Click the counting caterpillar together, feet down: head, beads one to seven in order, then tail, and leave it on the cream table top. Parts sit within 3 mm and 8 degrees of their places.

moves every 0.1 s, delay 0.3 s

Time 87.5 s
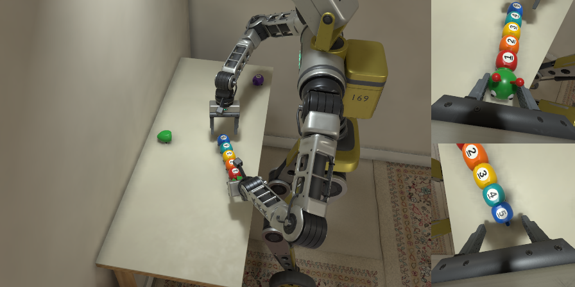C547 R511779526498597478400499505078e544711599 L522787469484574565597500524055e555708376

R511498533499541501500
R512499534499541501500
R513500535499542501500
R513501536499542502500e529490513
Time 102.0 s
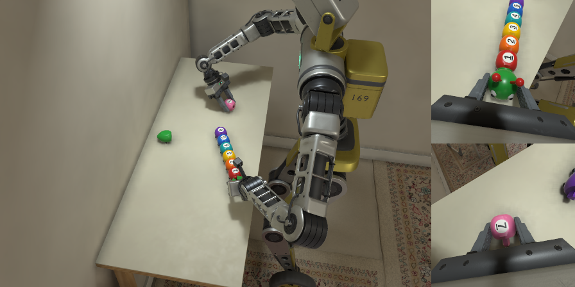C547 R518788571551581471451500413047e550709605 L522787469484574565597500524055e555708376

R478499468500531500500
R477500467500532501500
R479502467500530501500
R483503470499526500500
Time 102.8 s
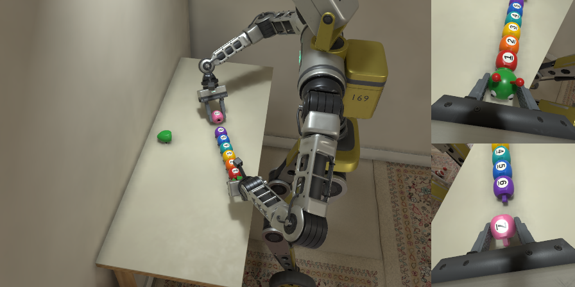C547 R504787549519581444405500468047e553711606 L522787469484574565597500524055e555708376

R501501498
hold
hold
hold
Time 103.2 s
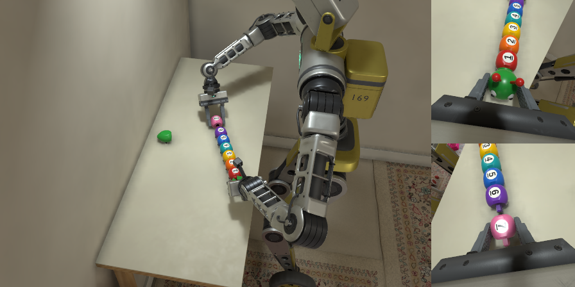C547 R503788544514581443403500476047e554713605 L522787469484574565597500524055e555708376

R500500498
R501500496
R502500493
R503500492
R503500491
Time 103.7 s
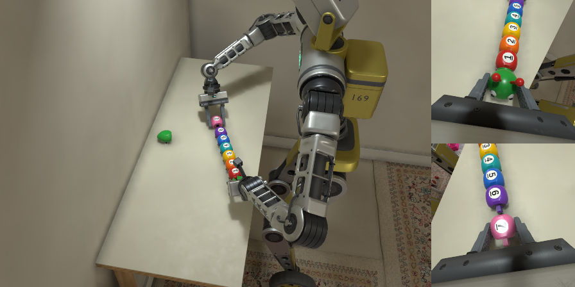C547 R503788543514581443403500476047e554713605 L522787469484574565597500524055e555708376

R503500490 L500500501
R503500487 L499500506
R503500486 L498500511
R504499483 L497499515
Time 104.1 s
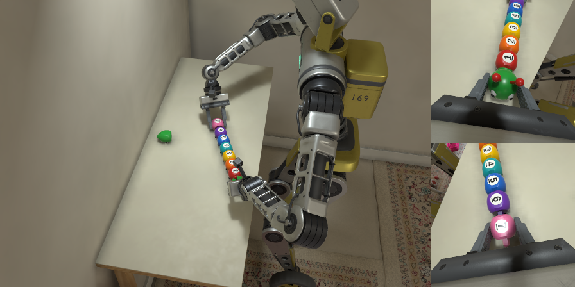C547 R505788540515581443403500476047e553713605 L522787469484574565597500524055e555708376

R506499480498499500500 L496499518
L496499519
R505500481 L496499518
R504500487 L498499511
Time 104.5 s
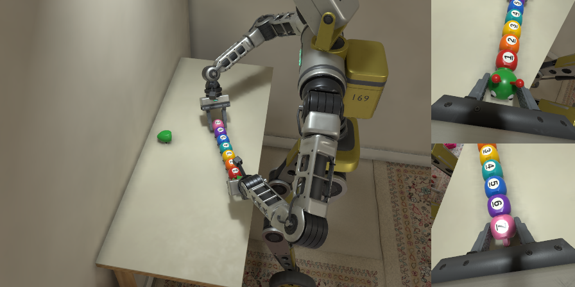C547 R505788539513583445403500476047e553713604 L522787469484576563597500524055e555709377

R502499494 L500499504
R501499500 L501499501
R499499504 L501500499
hold
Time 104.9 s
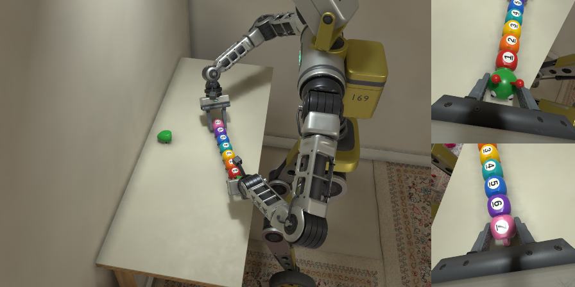C547 R505788539514582445403500476047e553713604 L522787469484576563597500524055e555709377

hold
hold
R499499504499500500517
hold
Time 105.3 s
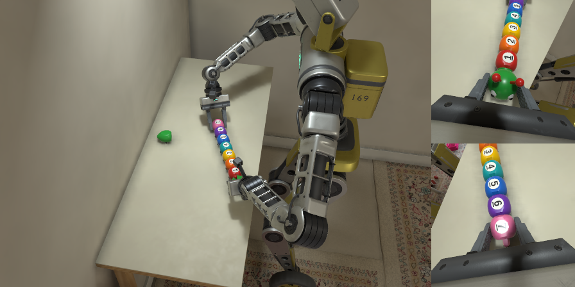C547 R505788539514581443403500476047e553714604 L522787469484574565597500524055e555709376

R499499503
R499498501
R500495501
R499489501500502500514
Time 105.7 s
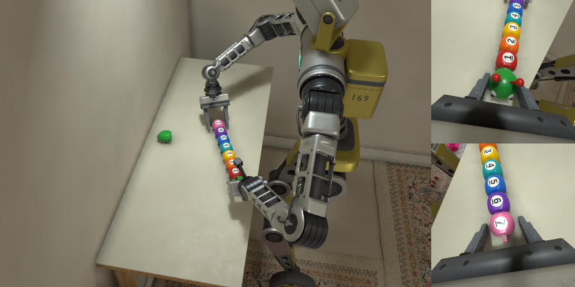C547 R505788540514581443403500476064e553714605 L523787469484574565597500524055e555708376

R493475503501508500500
R485464503502516500500
R476469499504526500500
R468482493505534500500
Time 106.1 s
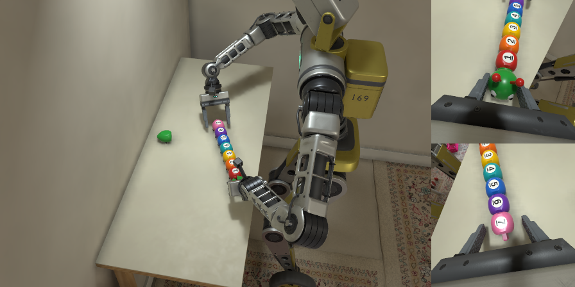C547 R504784540513581443402500478078e554712606 L523787469484574565597500524055e555708376

R463494488505537499500
R462502485505538498500
R461506484505539498500
R461507485504539497500
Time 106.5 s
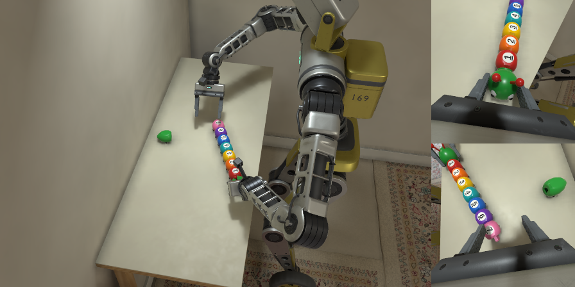C547 R492773539489584448402500520078e555707610 L523787469484574565597500524055e555708376

R461506486504539496500
R462504487504539496500
R465500487503538496500
R468497489502536496500
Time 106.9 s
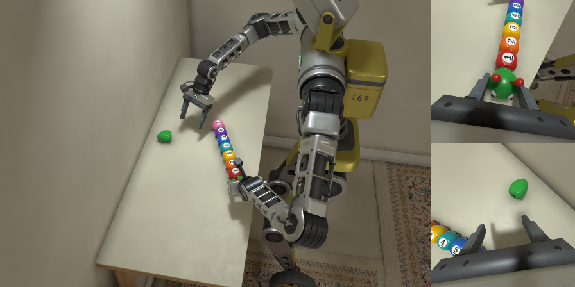C547 R476775532468588466428500569078e546710601 L523787469484574565597500524055e555708376

R474495492501531496500
R480495495501524497500
R488497497501515498500
R494498498500507499500
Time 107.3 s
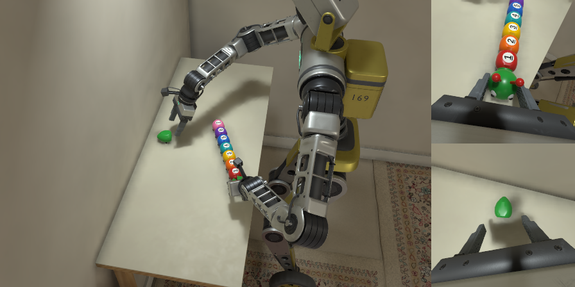C547 R461775527461592490474500597078e534714584 L523787469484574565597500524055e555708376

hold
hold
hold
hold
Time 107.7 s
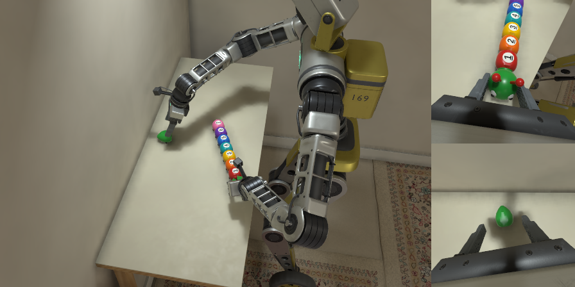C547 R456774526463593498493500600078e529714575 L523787469484574565597500524055e555708376

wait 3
R499506500
R498512500
R497521500
R495526501500499501500
R496526501
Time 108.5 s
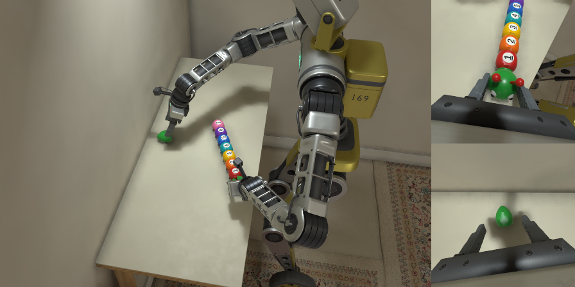C547 R456775526463593497493500600078e530714575 L523787469484574565597500524055e555708376

R497521500500499500488
R498513500
R499506500
hold
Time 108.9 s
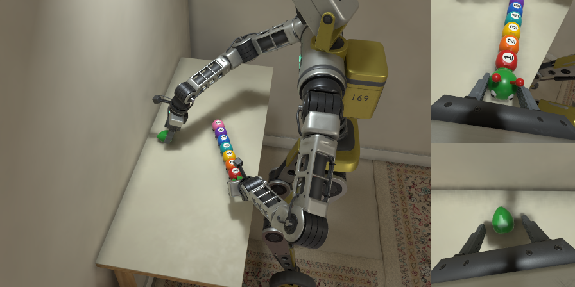C547 R455785526462593497492500600078e530717571 L523787469484574565597500524055e555708376

hold
R500500500500500500468
hold
hold
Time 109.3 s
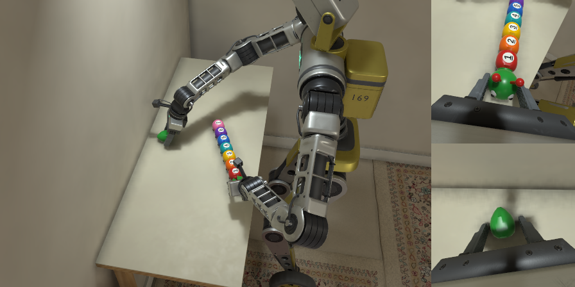C547 R454788526463593497492500600066e530718569 L523787469484574565597500524055e555708376

hold
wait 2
R504497504500505500500
R510494509500512500500
R523494519500523500500
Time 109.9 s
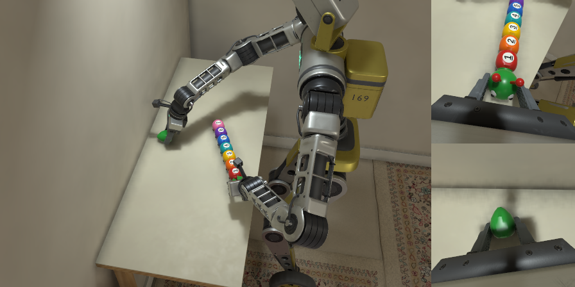C547 R454788526463593497492500600047e530718569 L523787469484574565597500524055e555708376

R537496530500534500500
R546498537500540500500
R550499540500541500500e526510527
R553501540500541500500e526508526
